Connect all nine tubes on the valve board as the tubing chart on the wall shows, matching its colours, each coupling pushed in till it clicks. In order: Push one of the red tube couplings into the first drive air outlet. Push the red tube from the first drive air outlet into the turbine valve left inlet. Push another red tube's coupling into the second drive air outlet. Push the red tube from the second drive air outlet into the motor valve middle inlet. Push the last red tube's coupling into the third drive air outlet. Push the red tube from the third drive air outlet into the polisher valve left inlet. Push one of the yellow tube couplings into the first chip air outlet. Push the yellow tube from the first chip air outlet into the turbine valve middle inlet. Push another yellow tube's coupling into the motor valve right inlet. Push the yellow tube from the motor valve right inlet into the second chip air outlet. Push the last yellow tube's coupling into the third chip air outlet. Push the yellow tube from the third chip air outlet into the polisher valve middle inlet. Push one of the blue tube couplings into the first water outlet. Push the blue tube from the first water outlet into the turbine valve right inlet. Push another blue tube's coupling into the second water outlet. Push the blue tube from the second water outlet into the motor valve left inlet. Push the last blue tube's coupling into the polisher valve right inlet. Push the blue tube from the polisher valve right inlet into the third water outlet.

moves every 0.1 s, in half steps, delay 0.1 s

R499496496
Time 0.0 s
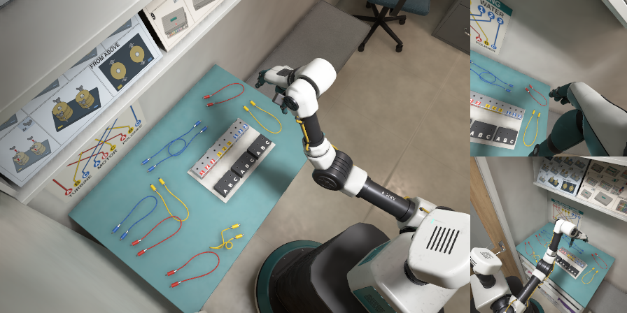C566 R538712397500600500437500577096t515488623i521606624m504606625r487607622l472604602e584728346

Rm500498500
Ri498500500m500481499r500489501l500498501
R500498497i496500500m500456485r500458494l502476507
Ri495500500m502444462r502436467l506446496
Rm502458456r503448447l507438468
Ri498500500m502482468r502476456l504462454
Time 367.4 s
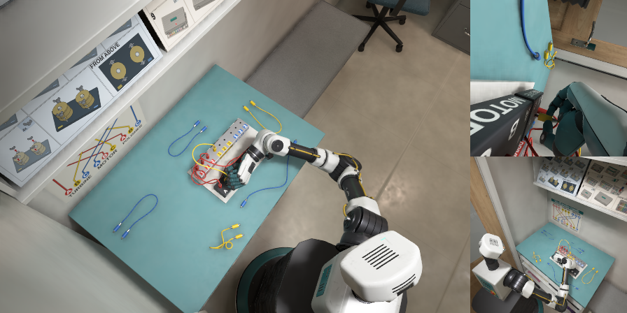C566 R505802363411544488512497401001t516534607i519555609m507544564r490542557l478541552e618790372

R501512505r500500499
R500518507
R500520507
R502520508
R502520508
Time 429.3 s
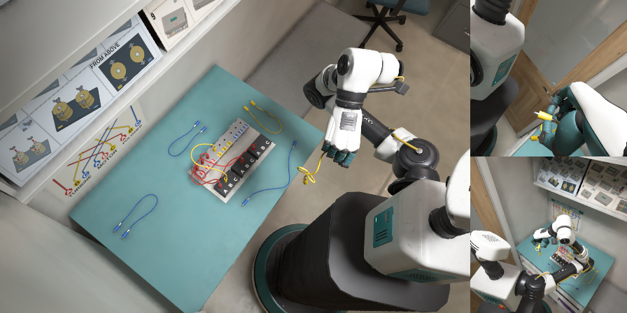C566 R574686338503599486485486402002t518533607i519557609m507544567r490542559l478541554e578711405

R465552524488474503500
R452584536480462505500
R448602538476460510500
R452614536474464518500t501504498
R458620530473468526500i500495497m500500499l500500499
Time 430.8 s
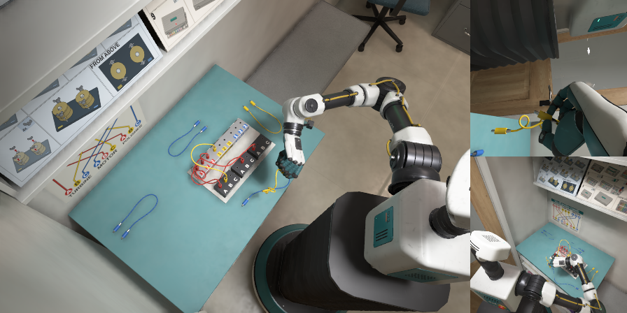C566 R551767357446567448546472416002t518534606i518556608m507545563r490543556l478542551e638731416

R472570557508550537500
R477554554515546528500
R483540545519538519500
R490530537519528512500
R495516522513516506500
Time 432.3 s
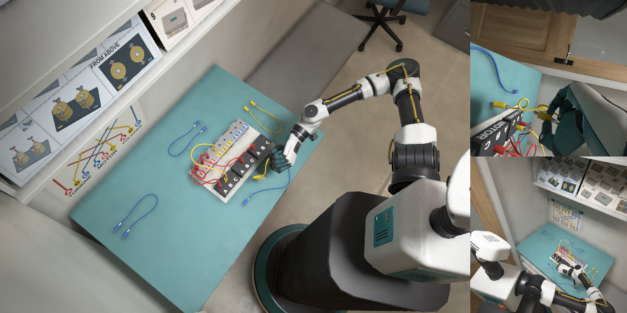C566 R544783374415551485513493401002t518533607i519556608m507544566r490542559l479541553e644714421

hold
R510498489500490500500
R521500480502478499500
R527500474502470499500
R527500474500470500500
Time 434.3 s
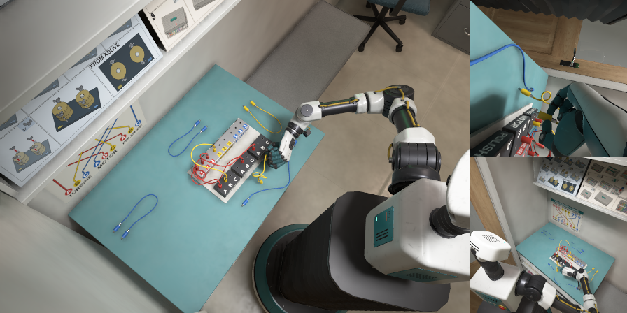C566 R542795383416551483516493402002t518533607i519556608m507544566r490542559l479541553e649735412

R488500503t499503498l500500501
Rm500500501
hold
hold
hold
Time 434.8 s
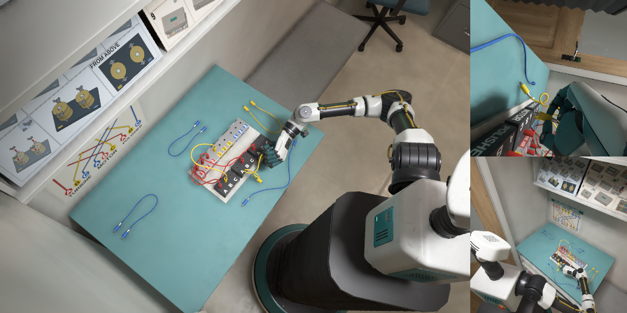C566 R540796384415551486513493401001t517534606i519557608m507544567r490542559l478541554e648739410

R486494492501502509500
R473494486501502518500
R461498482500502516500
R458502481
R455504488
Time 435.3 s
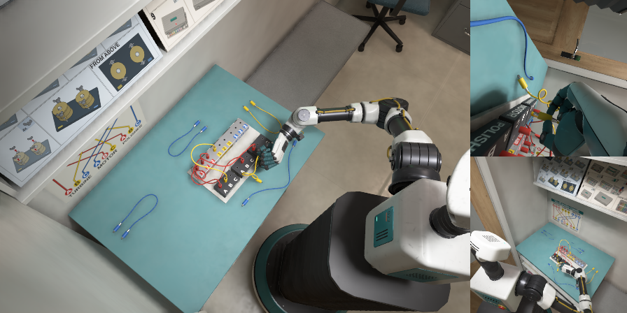C566 R534795381411544487512494401001t517534606i519557608m507544567r490542559l478541554e647745406

R457504498
R464502515
R474498527
R481498535
R486500534
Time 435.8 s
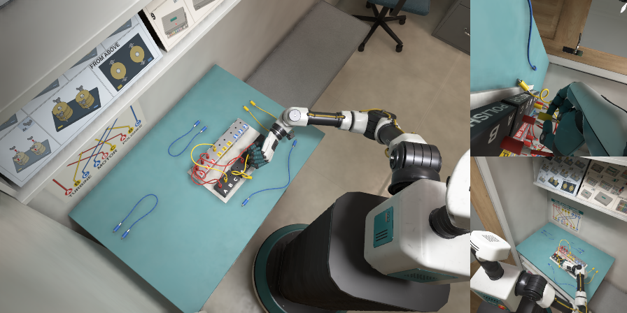C566 R526796384411544487512494401001t517534606i519557608m507544567r490542559l478541554e640754400

R490504525
R493506516t501504499
R497508507t501504498m500500499
R498510501t501503499
R499508498
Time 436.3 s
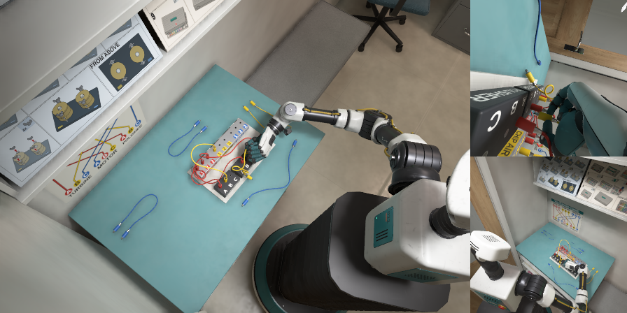C566 R524798389411544487512494401001t517534607i519557608m507544567r490542559l478541554e636755400

Rt501504498
Rt501505498i500495498r500500499l501500499
Ri501494497m500501498r500501498
Rt501506497l500501498
R501500497t502507497i502493496m500501498r500501498
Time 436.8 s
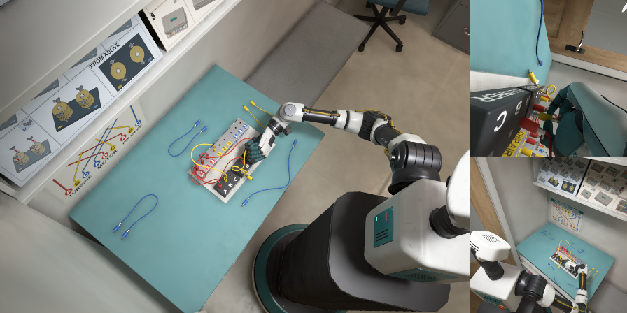C566 R524799390411544487512495401001t516534607i518556609m507544565r490542558l479541553e636756400

R503504498m500500498
R504506500l500500499
R504506500r500501499
R503506498
R501508497
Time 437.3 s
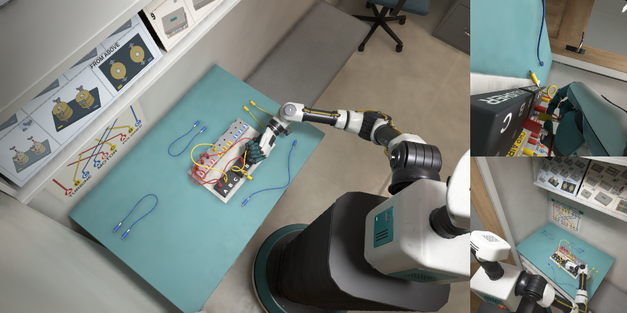C566 R524800390411544487512495401001t516534606i520556608m507545563r490543556l478542551e636756400

R501508497
R503508498
R505508497
hold
hold
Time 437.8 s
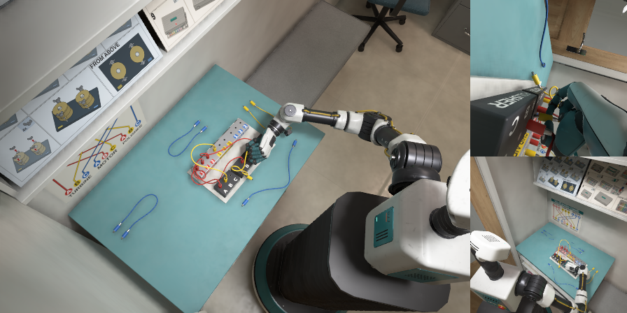C566 R525801390411544487512495401001t515534606i520556608m507545563r490543556l478542551e636756399

hold
R499500498
R501496497
R501494497
R501494495
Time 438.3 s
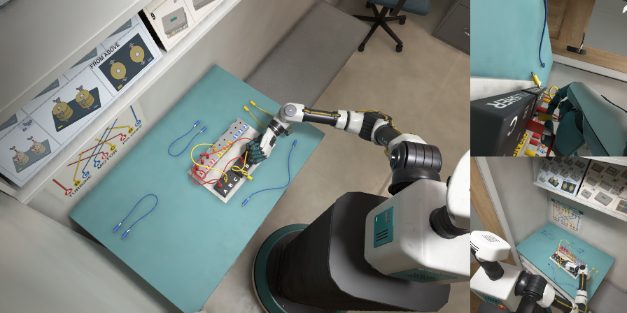C566 R525801390411544487512495401001t515534606i520556608m507545563r490543556l478542551e636756399

hold
hold
R501498497
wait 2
R500498496
R497500495
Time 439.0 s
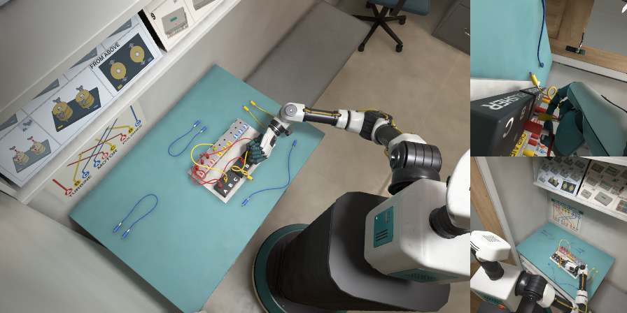C566 R525800390411544487512495401001t516534606i520556608m507545563r490543556l478542551e637755400

R497502495
R498504497
R501504497
R501506497
R498506497
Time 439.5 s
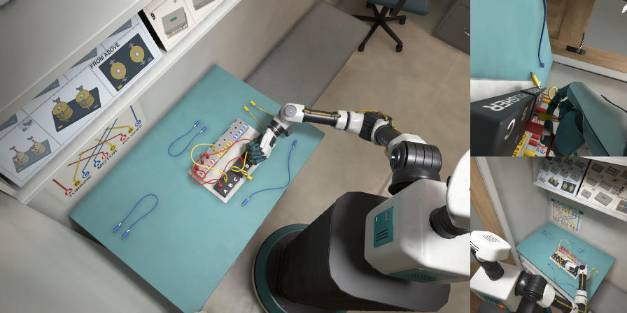C566 R525801389411544487512495401001t516534606i520556608m507545563r490543556l478542551e636756399

R498506497
hold
hold
R499500498
R499496498
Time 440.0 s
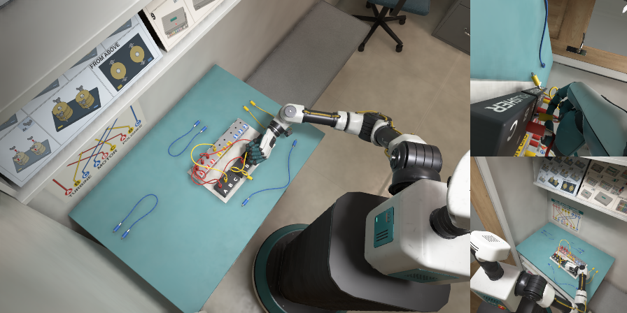C566 R525801389411544487512495401001t515534606i520556608m507545563r490543556l478542551e636756399

R502494499
R502494499
R504496500
hold
R503500501
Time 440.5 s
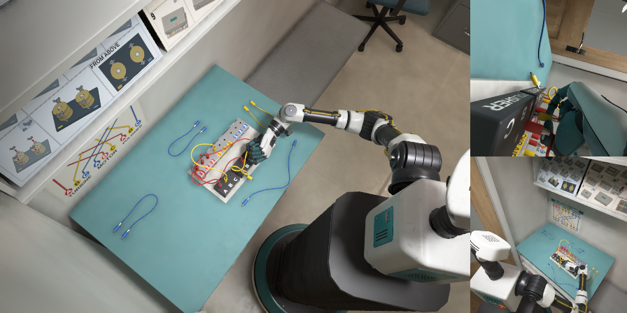C566 R525800390411544487512495401001t516534606i520556608m507545563r490543556l478542551e637755400

R502502499
R502504499
R501506497
R499506498
R499506498
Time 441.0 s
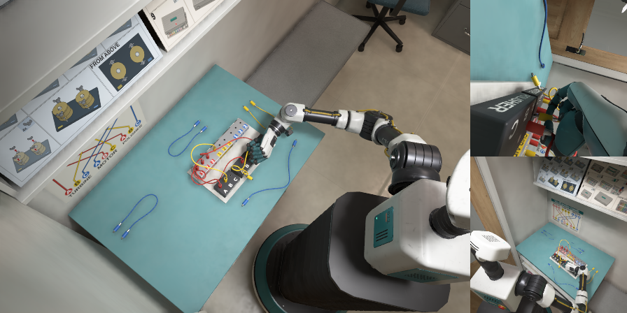C566 R526801390411544487512495401001t515534606i520556608m507545563r490543556l478542551e637755400

hold
hold
R500500500
R499496498
R499494498
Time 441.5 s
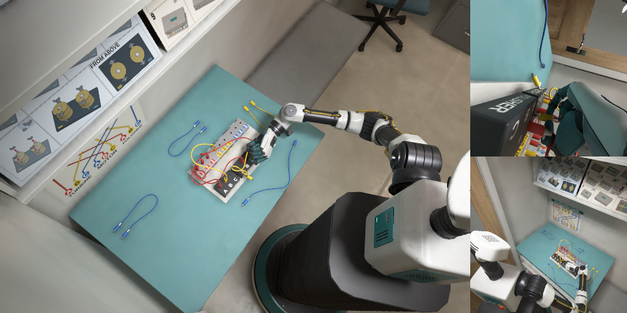C566 R526801390411544487512495401001t515534606i520556608m507545563r490543556l478542551e637756400

R498494497
R498496497
hold
R498500497
hold
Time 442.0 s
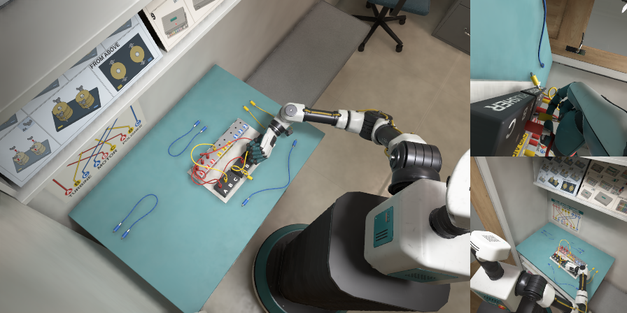C566 R525801390411544487512495401001t516534606i520556608m507545563r490543556l478542551e637755400

R499504498
R499506498
R499506498
R499506498
R499506498
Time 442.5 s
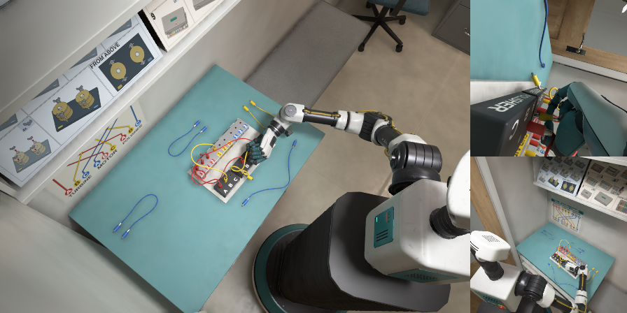C566 R525801390411544487512495401001t515534606i520556608m507545563r490543556l478542551e636756399

hold
hold
R499498498
R499492498
R499484498
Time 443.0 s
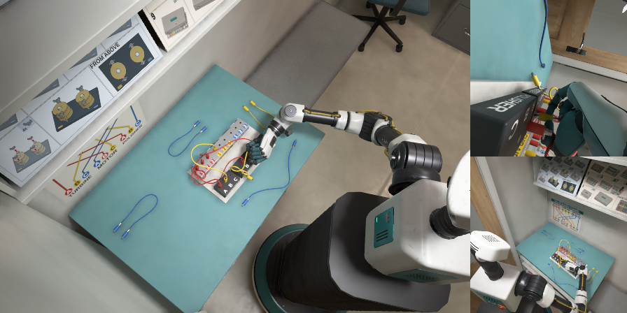C566 R525801390411544487512495401001t515534606i520556608m507545563r490543556l478542551e636756399

R498478497
R501482497
Rt502505498i500495497
Rt501503499i499496498m500500501r500499501l501500501
R498496497m500500502r500499502
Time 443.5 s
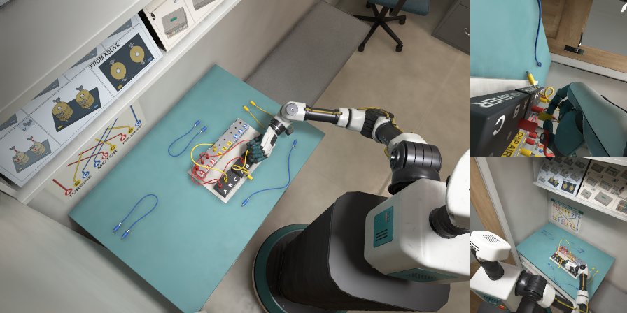C566 R525798390411544487512494401001t517534606i519556608m507545563r490543556l478542551e637754401

Rm500500503l501499502
R499496498500498500500r500499502
R497496499500492500500
R497496499500482500500
R495498499500476500500
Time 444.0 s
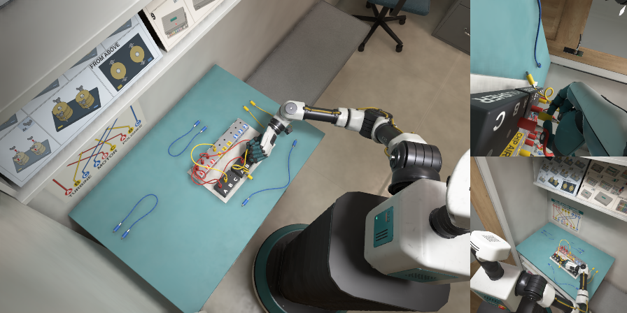C566 R525798390412544484515494401002t517534607i518557608m507545566r490542559l479541553e636754401

R495498499503474501500
R495498499503476501500t501504498m500499501l500500501
R495496499502476499500
R496500498502482499500
R499504498
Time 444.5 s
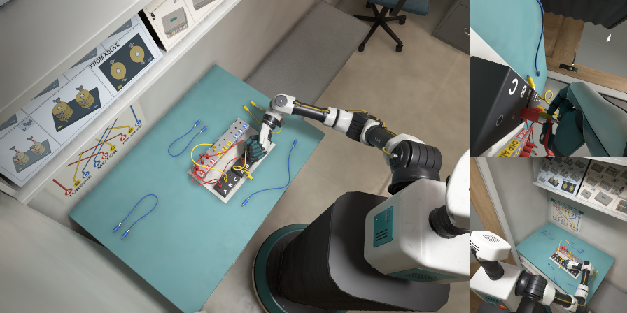C566 R524798389417544466536495407001t517534607i518557608m507544566r490542559l479540554e626757399

R501506497
R501504497
R501502497
hold
hold
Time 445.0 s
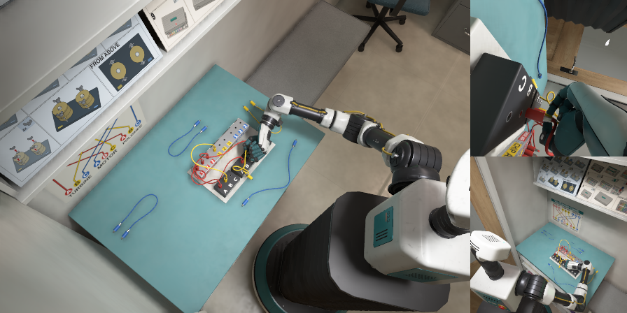C566 R524800389418544464538496407001t517534607i518557608m507544566r490542559l478540554e623758398

hold
hold
hold
R502496499
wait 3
R502500499
R503504498
R502506496
R502504496
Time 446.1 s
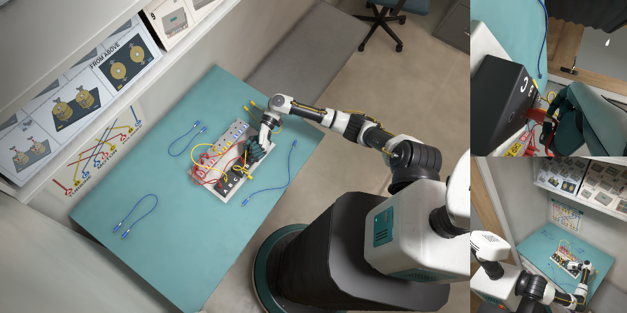C566 R525800389417544464538496407001t517534607i518557608m507544566r490542559l478540554e623758398

R503504498
R505506501
hold
Rt501505498i501495497l500500499
Ri501494497m500501499r499501499
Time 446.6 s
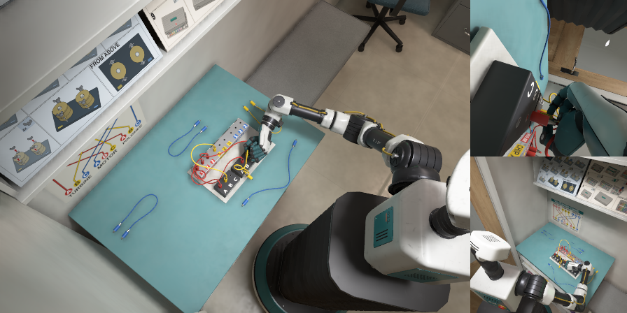C566 R525802389417544464538496407001t517534606i518557609m507544566r490542559l478540554e623758397

Rt501506498m500501498r499501498l500501498
Rt502507497i502493496
Rt503513493i503487492
Rt504521487i505480486l501500500
R502502499t505526483i506476482
